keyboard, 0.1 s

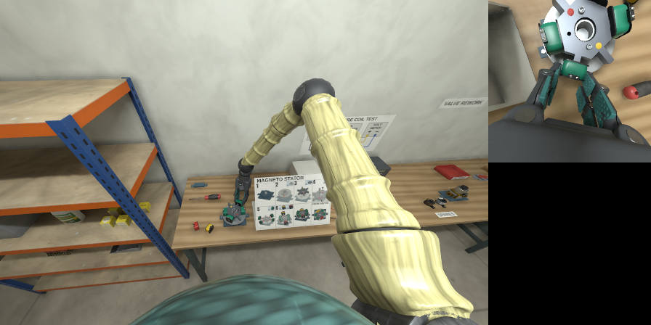R -20 811 584, -13 95 -27, -90 0 44, 39. Base. Camera 878, 0 66 75, 100 0 0

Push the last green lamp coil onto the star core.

> a2 s4 x9
